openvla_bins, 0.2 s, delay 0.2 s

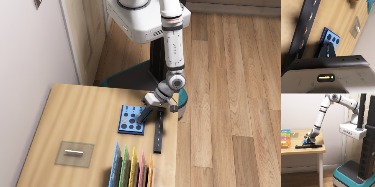R 5 104 1305, -59 72 37, -64 -13 -75, 5. Base. Camera 1123, 0 -62 -78

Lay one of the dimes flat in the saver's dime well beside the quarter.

137 118 124 119 138 124 27 128 128 128
